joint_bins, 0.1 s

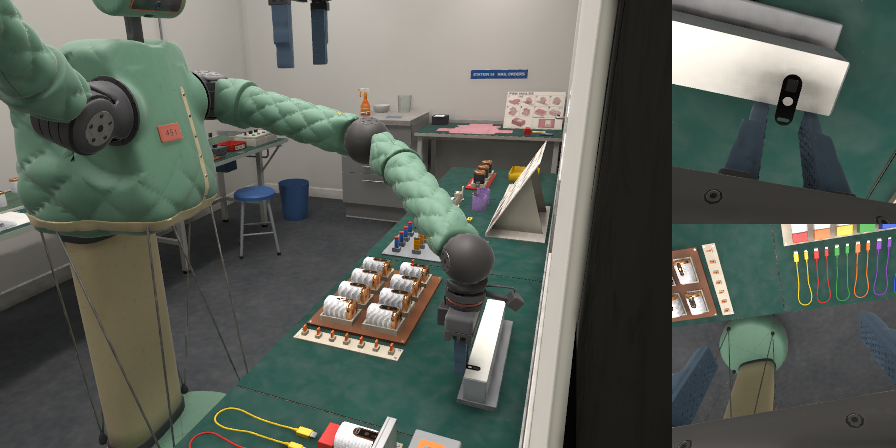R joints -19 132 31 105 129 -85 32, 675 -401 615, 0 0 -100, 0 -100 0, 110. L joints 80 -6 -101 50 -92 75 -126, 896 -247 69, 0 0 -100, -7 -100 0, 25. Torso joints 738. Camera 958 -1064 624, -33 89 -33, 94 34 -3

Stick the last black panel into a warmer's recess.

128 128 128 128 128 128 128 255 128 128 128 128 128 128 128 23 128
